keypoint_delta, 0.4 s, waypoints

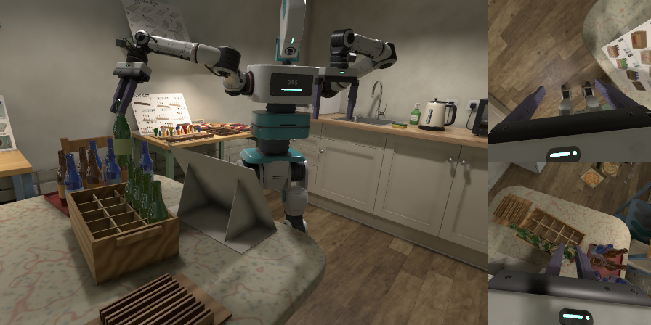R -417 119 969, -24 87 -43, -87 0 49, 28. L 328 121 1048, 0 100 0, -96 0 -27, 128. Base. Camera 1250, 1 28 96, 100 -4 0

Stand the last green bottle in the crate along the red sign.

R499639497494502510510502500 L500500500 B500500500
